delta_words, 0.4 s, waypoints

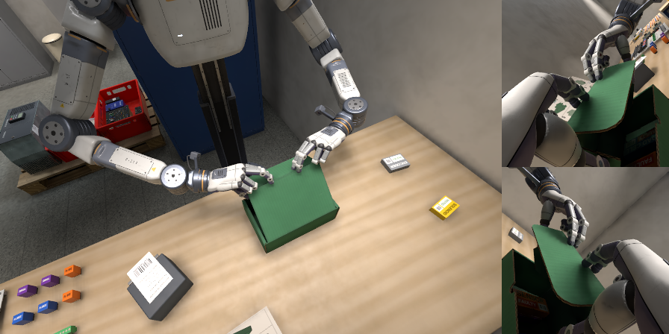R -42 563 352, 68 72 -11, 73 -67 13, 82, tips 16 -2 124, 24 95 126, 6 96 125, -10 40 66, -21 39 60. L 103 563 411, -42 72 -55, 62 67 41, 76, tips 14 -1 125, 24 -94 126, 6 -92 125, -10 -41 61, -21 -39 56. Base. Camera 726, -8 79 60, 99 11 0

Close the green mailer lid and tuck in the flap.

R left 7 down 18 away 5 ccw 3 tipleft 3 close 2t499501500i500500500m500500500r500500501l500500500 L right 2 down 19 away 9 tipaway 2 cw 3 tipright 2 open 3t500502500i500499500m500498500r499500499l500499500 B500500500
